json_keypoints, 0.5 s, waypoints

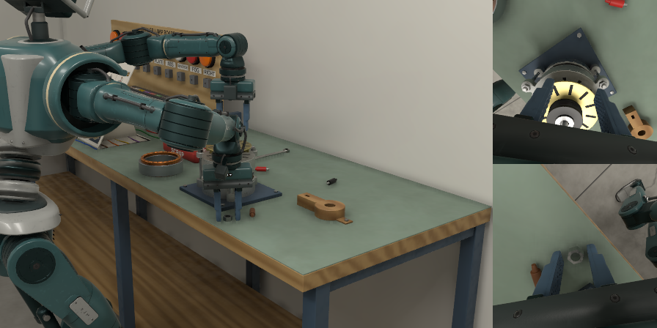R 316 -344 862, 1 0 -100, -87 49 -1, 33. L 467 -150 1018, 1 0 -100, 71 -71 0, 56. Base. Camera -466 -1493 1412, 56 77 -29, 81 -59 0
{"right": {"points": [314.5, -343.5, 982.3, 339.1, -357.1, 862.6, 292.7, -330.7, 862.0]}, "left": {"points": [465.7, -150.8, 1138.0, 493.3, -177.2, 1018.0, 439.8, -123.5, 1017.9]}, "base": [0.0, 0.0, 0.000]}

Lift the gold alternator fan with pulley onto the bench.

{"right": {"points": [316.4, -339.1, 1068.2, 348.9, -360.6, 948.5, 284.7, -319.2, 948.0]}, "left": {"points": [465.7, -150.8, 1138.2, 493.3, -177.1, 1018.3, 439.8, -123.5, 1018.1]}, "base": [0.1, 0.1, 0.000]}
